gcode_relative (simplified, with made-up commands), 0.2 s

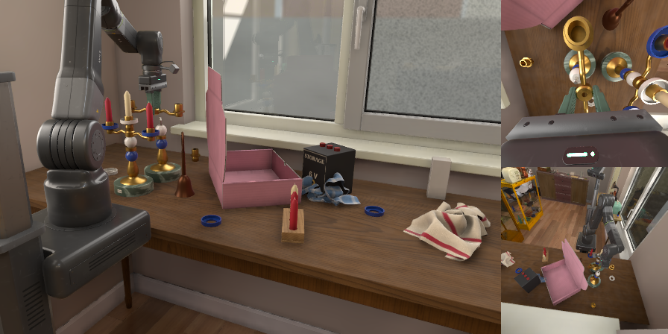R 550 135 1107, 0 0 -100, -99 -12 0, 31. Base. Camera -624 -757 1373, 87 39 -31, 41 -91 2

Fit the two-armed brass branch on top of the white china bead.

G91 G1 X2.3 Y-1.1 Z0.1 A0.0 B0.1 C0.5 S0.3
